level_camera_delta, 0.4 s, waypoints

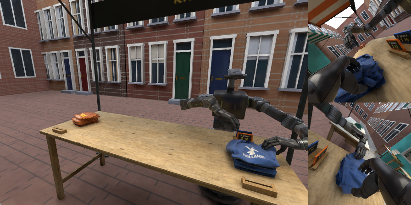R 505 378 878, 16 98 -12, 78 -21 -59, 60, tips 15 10 125, 21 85 126, 4 84 125, -12 85 121, -28 87 109. L 694 471 765, -51 82 25, 73 57 -37, 49, tips 15 -14 125, 21 -79 126, 4 -77 125, -13 -78 122, -28 -79 109. Base. Camera 545, 0 22 98, 100 0 0

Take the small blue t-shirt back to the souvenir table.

R500500500500500500499t500500500i500500500m500500499r500501500l500499501 L494496503497500495484t500490500i500509500m500508500r500508500l500506500 B500500500
